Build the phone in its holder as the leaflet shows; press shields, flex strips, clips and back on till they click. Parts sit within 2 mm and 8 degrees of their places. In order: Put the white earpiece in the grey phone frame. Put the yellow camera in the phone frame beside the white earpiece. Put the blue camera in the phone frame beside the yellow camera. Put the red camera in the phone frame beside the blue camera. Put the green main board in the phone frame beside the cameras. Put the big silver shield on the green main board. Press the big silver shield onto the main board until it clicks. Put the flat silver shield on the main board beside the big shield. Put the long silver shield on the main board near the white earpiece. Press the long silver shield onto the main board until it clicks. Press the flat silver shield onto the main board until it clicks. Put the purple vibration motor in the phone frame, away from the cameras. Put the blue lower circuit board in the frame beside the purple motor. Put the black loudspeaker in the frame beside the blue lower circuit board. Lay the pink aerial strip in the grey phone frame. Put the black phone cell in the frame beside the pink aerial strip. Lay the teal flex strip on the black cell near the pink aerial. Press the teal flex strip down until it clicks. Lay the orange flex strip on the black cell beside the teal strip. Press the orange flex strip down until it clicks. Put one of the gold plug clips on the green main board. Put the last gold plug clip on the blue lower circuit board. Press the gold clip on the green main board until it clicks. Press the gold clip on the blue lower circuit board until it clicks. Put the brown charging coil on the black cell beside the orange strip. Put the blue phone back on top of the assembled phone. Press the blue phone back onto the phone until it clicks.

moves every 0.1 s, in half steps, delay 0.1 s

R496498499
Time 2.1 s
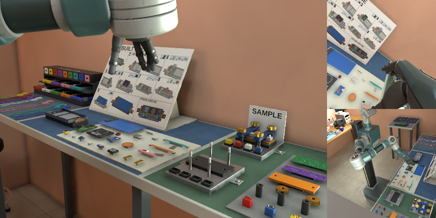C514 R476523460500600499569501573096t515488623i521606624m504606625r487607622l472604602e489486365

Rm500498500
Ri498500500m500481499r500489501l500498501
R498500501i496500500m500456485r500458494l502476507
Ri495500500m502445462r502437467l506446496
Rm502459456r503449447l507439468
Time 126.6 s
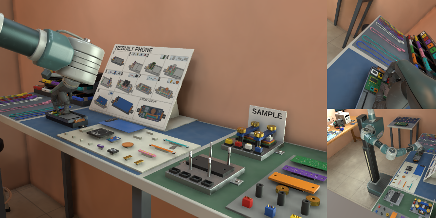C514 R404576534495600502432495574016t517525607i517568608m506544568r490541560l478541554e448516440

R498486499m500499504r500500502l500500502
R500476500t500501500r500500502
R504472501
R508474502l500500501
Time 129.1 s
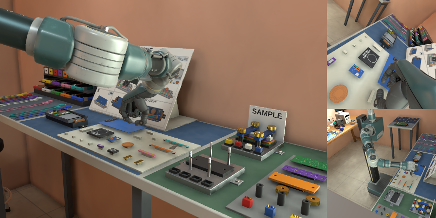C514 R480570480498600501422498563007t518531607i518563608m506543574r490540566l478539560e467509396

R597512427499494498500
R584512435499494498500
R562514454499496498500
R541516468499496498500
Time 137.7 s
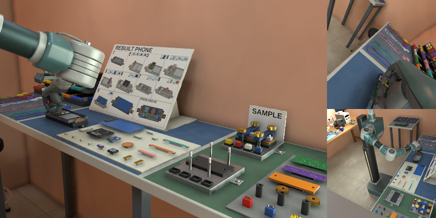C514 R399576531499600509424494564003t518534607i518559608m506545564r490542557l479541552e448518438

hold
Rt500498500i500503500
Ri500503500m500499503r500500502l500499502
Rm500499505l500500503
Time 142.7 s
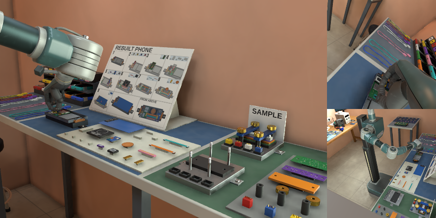C514 R399574532501600500427501568000t517539606i519551607m507544564r490543557l478541552e447514442

Rr500499502
R505494504m500500501
R520484510500502500500m500500501
R527488514500504500500
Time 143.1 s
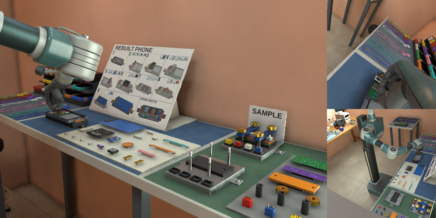C514 R400573533501600500427501568000t517539606i519551607m507544567r490541560l479541554e447514443

R523506515500504500500
R514518510
R505518504
R500516500
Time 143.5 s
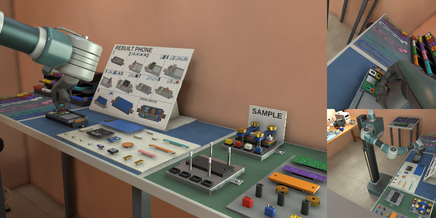C514 R405574536500600499428501570000t517539606i519551607m507544567r490541560l479541554e446514443

R499518498
R499518496
R500522494t501503499i501498500m500500501r500500501
R500530494t501506497i501495498m499500500r500500499
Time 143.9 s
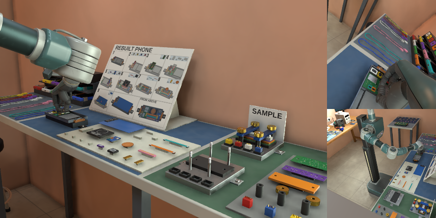C514 R405576536500600501428500570000t517539605i519551606m507544567r490541560l479541554e446516443

R500536492t501507497i501493497m500500498r500501498l500500498
R501536490i501494498m500500497
R501536490t501508498i500493499m500500497r500501497
R500526492m500500497l500501498
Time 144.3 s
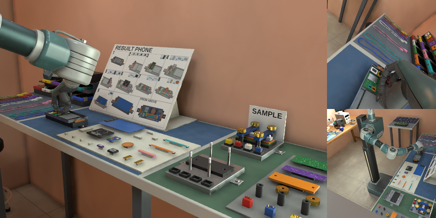C514 R405577536499600501429499570000t518540603i522550604m507544565r490542558l478541553e445517443

R498514493i498495500m500501498r500501498
R497504495497500497500i497496500
R497496497
R498488499i498495498
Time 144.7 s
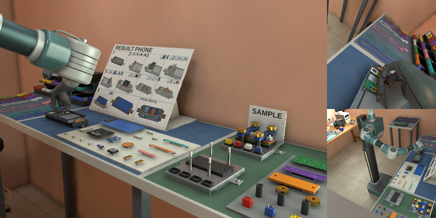C514 R405576535500600500428500570000t516541605i521550606m507545563r490543556l478542551e445516443

R498484499i501494496
R496484499t503508496
hold
R498498499
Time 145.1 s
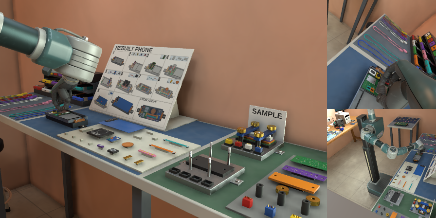C514 R405573535501600500428501570000t516541606i521550607m507545563r490543556l478542551e446515443

hold
hold
R507494483t502505497i500495497m500500501l500500501e514492489
R525482459t501496499i499504499m500499505r500499502l500500503e536484465
R545478432t501488502i498514501m500500506r500499505l501498506
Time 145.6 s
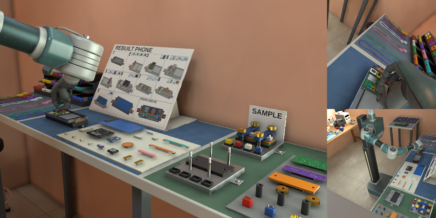C514 R406573534501600499428501570000t517541606i521550607m507545563r490543556l478542551e447514442

R561484408500498500500t500486501i497518501m500498508r500498508l501498507
R569490393m500499507
R571492390i499506500r500499504l501499503
R570494392i499501500e541488389
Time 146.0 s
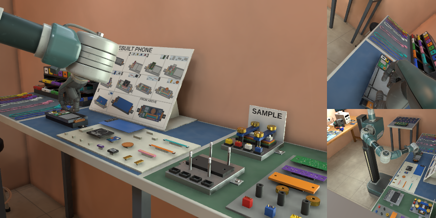C514 R420569513501600500428500569014t517527607i518568608m507543573r490541564l479539559e459512424

R569496393498498501500t501500500i499499500r500499501l500500501e533482391
R569498393e523484390
R569502393500498500500t500501500r500500501e514484389
R572504392500498500500
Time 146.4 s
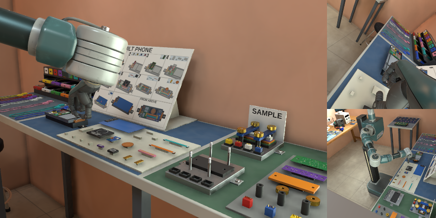C514 R435568490500600500428500569014t518526607i517567608m507543574r490540566l478539560e466509399

R572504392498498499500
R566506399
R561510408
R547514426
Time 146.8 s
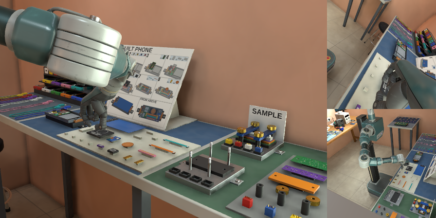C514 R450570467500600500427500568013t517527607i517567608m507543574r490540566l478539560e466506377

R534520448498498499500
R519518470
hold
R498500499500500500500
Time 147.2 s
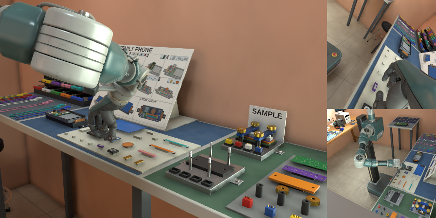C514 R457573457500600499426501568013t517527607i517567608m507543574r490540566l478539560e464504367

R496498501
hold
hold
R494510498
R490518499499502502500
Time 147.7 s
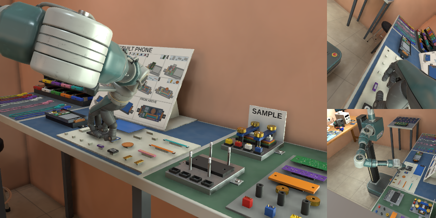C514 R457573457500600499426501567013t517527607i517567608m507543574r490540566l478539560e464504367

R492520500e501502504
R496518501
R498512499
R498508499
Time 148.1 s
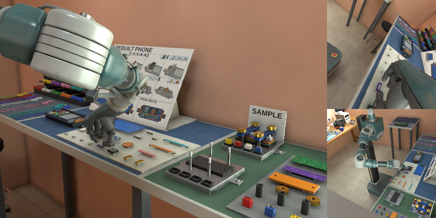C514 R456578457499600499427500568013t517527607i517567608m507543574r490540566l478539560e464505367

R498504499
hold
hold
hold
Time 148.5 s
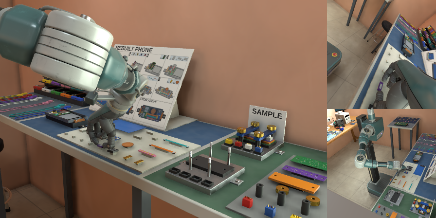C514 R456578457499600499427500568013t517527607i517567608m507543574r490540566l478539560e464505368

Rt501504500i501495500
hold
Rt500504500i500495500
Ri501495500
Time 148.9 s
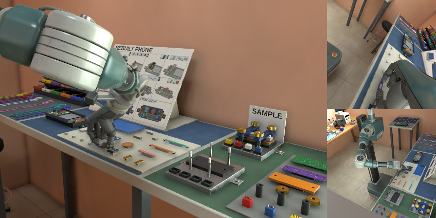C514 R456578457499600499427500568009t518530607i518563608m507543574r490540566l478539560e464505368

Rt500500499i500498499l500500499
Rt500502498i501496498m500500498r500500498l501500498
Rt501505497i501495497m500500497r500500497l501500497
Rm500500497
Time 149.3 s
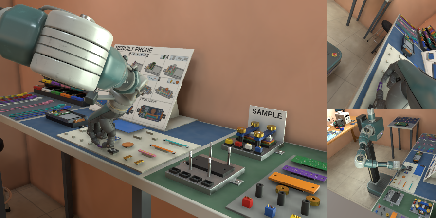C514 R456578457499600499427500568008t518530607i518562608m507543573r490540565l479539559e464505368

R498496499t501507497i501493497m500500497r500500497l501500497
R498492499t500506497m500500497r500500497
R498486501m500500497l500500498
R496480501m500500497r500500497l500500498
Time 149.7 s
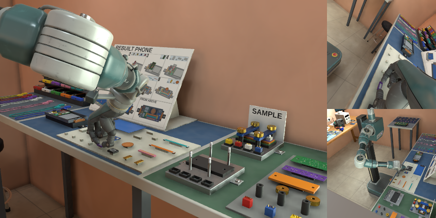C514 R456577457499600499427500568008t518530607i518562608m507544569r490540561l479539555e464505367

R496476499
R498474499m500500497r500501497l500501498
R498480501
Rm500500497r500501498l500501498
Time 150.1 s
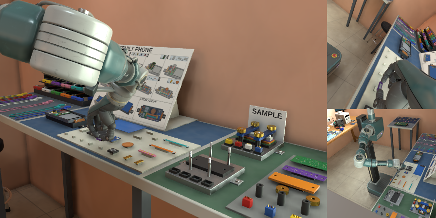C514 R456573457499600499427500568008t518530607i518562608m507544566r491541558l479540553e464504366

R498498499
Rm500501498r499501499l500501499
hold
R488490513499500498500
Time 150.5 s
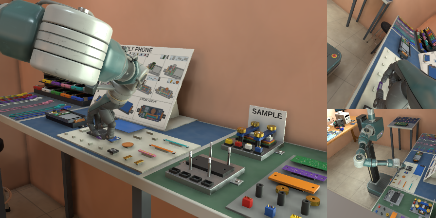C514 R456572457499600499427500568008t518530607i518562608m507544563r490541557l478541552e464503366

R470476537497500495500m500501500r500501499l500501499
R449472566495500494500
R431478590496502493500e515510582
R422486602494502492500e513510602
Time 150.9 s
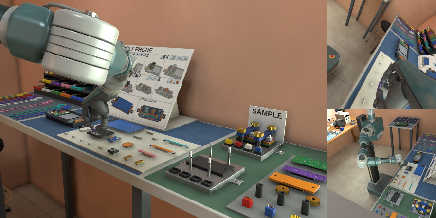C514 R449568467502600497427504568009t518530607i518562608m507545563r490542556l478542551e466504373

R420490608495502490500e507510617
R420496608495502490500
R418500605494502492500
R422504600496500493500
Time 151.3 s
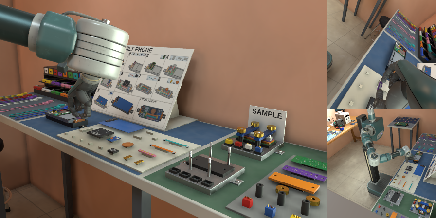C514 R435567487508599493428511569009t518530607i518562608m507545563r490542556l478542551e467506398

R431510592497500491500
R442518575496502493500
R457526554497502495500e472508567
R474526532
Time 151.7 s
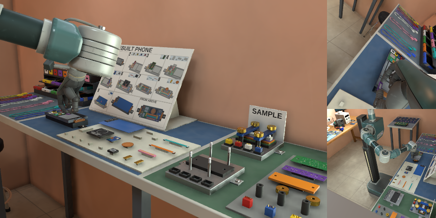C514 R420570508514598488430519569009t518530607i518562608m507545563r490542556l478542551e461509422

hold
hold
hold
hold
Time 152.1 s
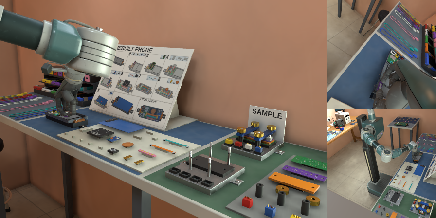C514 R418572511515598488430519569009t518530607i518562608m507545563r490542556l478542551e459510427

R498504501
R498508501
R496510501
R496510499
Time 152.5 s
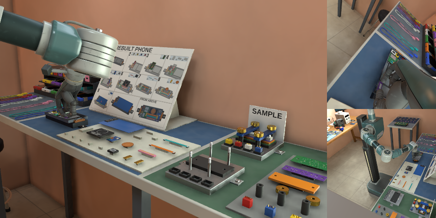C514 R418574511515598488430519569009t518530607i518562608m507545563r490542556l478542551e459511427

R498508499
R498506499
hold
hold
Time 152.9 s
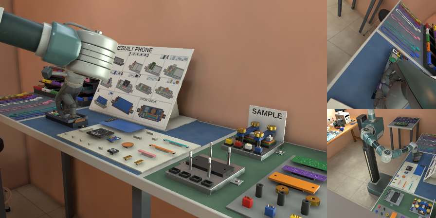C514 R418575511515598488430519569009t518530607i518562608m507545563r490542556l478542551e458512427

hold
Rt500503499i500496499
Rt500499500i500499500
Ri500501500
Rt500498500i500502500
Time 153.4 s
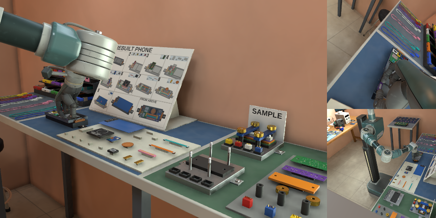C514 R418575511515598488430519569009t518530607i518562608m507545563r490542556l478542551e458512427

Rt500497500i500503500
Rt500498500i500503500
hold
Ri500502500
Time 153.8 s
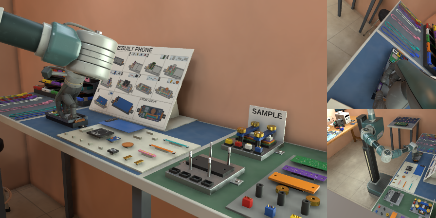C514 R418575511515598488430519569013t518527607i518565608m507545563r490542556l478542551e458512427

R498496499
R498494499
R498486501
R498476501m500499504r500500503l500498503
R499472504501498498500t500501500m500498507r500499504l500499503
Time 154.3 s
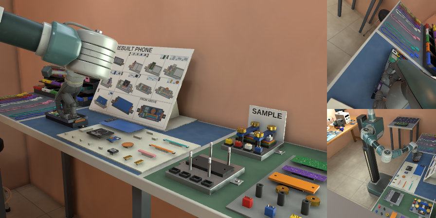C514 R418574511515598488430519569014t518527607i518567608m507545563r490542556l478542551e458511427

R500474506m500498507r500497504l501498506
R500482506m500500506r500499505l500499504
Rm500500505l500500503
Rr500500504l500500502
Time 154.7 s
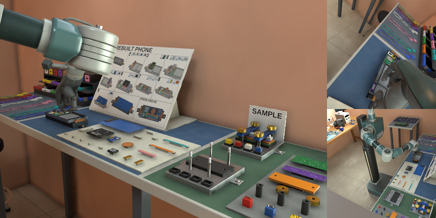C514 R419569512515598489430519568012t518528607i518567608m507543571r490540561l478540556e459509428

Rr500500502
Rr500500502
R506496493499508502500t500505500i500495500r500500502l501499502
R520488481501522502500
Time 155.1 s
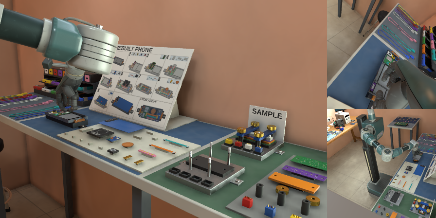C514 R419569512515598489430519568012t518528607i518567608m507543574r490540565l478540558e459509428

R539486466503538503500i500495500
R554490451505552504500t500499499i500499499
R561496443505560504500t500501498i501497498m500500498r500500498l500500498e529492409
R563500442507562504500t500501500i500499500m499500500r500500499l500501500
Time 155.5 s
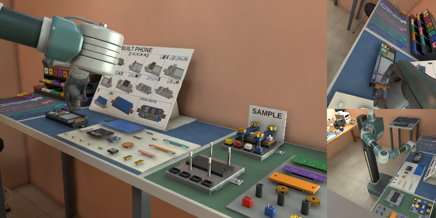C514 R427567506510599487449516585005t518532607i518562608m507543574r490540566l479539560e464508416

R563502442507560504500t500500499i500498500l500501500
R563504442506560502500t500500501i500501501r500500501l500500501
R563504444506562502500
R563504444506562500500
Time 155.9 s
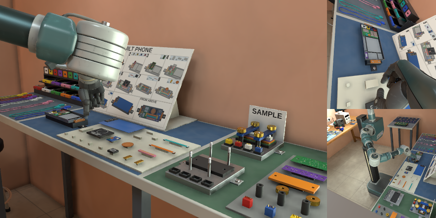C514 R440567493502599490491510599004t518533606i518560608m506543574r490540565l479540559e467507396

R563506442506560500500
R561508441507560498500
R558512444507558498500
R555512450507554498500e493494452
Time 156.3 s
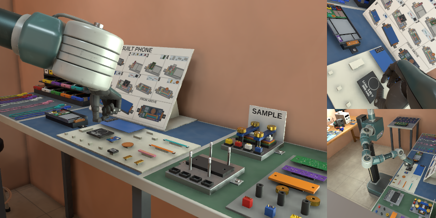C514 R454568480499600495535505593004t518533607i518561608m506543574r490540566l478539560e466508380

R546514459505546497500e494498465
R532518470502534499500e494504479
R516516482501520498500
R507506492501510498500
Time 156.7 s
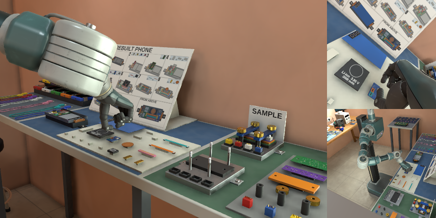C514 R464572472499600499564501577004t518533607i518561608m506543574r490540566l478539560e464508372

hold
hold
R496500501
R495506503
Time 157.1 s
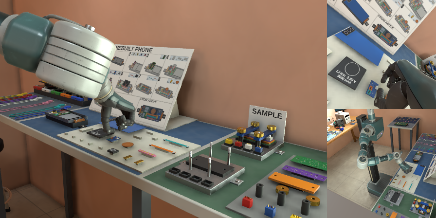C514 R465573470500600500568501574004t518533607i518561608m506543574r490540566l478539560e464509372

R494514505498498499500
R496520505
R497520503
R498516501
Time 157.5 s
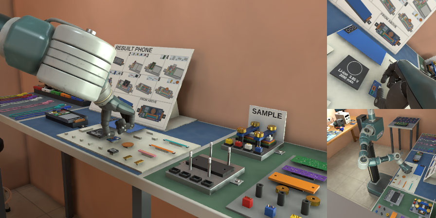C514 R465576471500600499567501574004t518533607i518561608m506543574r490540566l478539560e464510373

R496510501
hold
R498502499
hold
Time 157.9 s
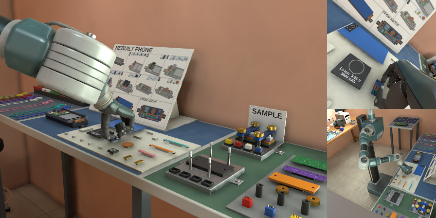C514 R465578471500600499567501574004t518533607i518561608m506543574r490540566l478539560e464511374

hold
hold
Rt500505500i500495500
hold
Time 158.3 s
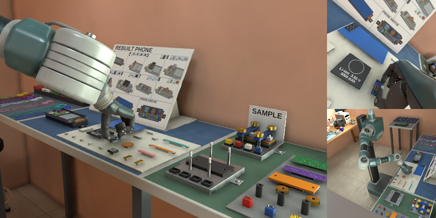C514 R465578471500600499567501574004t518533606i519561608m506543574r490540566l478539560e464511374

hold
Rt500498500i501495500
Rt500498499i500499499
Rt500501498i500497498m501500498r500500498l501500498
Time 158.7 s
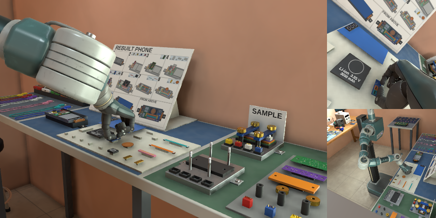C514 R465578471500600499567501574000t518536607i519556608m506543574r490540566l478539560e464511374

Rt500503498i500498498m501500497r500500497
Rm500500497l501500497
R498496501t501504499i501496499m500500497r500500497
R498490501m500500497r500500497l501500497
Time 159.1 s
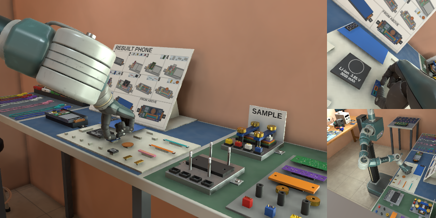C514 R465578471500600499567501574000t518535606i519556607m506543571r490540563l479539557e464512374

R498484499t500504498m500500497r500500497
R496480499t500505498i500496498m500500497r500500497l500500498
R496476499m500500497r500500497l500500498
R498474501
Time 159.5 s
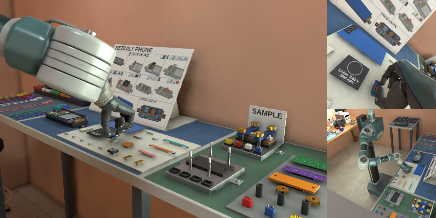C514 R465575471500600499567501574000t518535607i519555608m506543567r490540560l479539554e464511373

R498480501m500500497r500501498l500501498
hold
hold
R498498499m500501499r499501499l500501499
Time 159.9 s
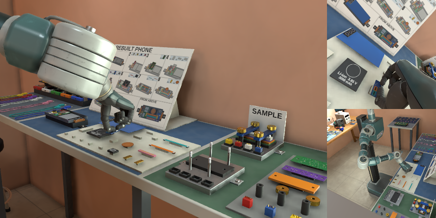C514 R465572471500600499567501574000t518535607i519555608m507543564r491541557l479540552e464509373

hold
R488490511
R471478529m500501500r500502499l500501499
R447472553e507512561
R428478572498502499500e505522589
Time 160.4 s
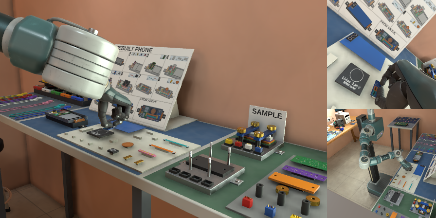C514 R461569475500600499567501574000t518535607i519555608m506545563r490542556l478542551e465510376

R418486584e496530610
R417492588e487530613
R416498586500502500500e476528614
R416502586e468526614
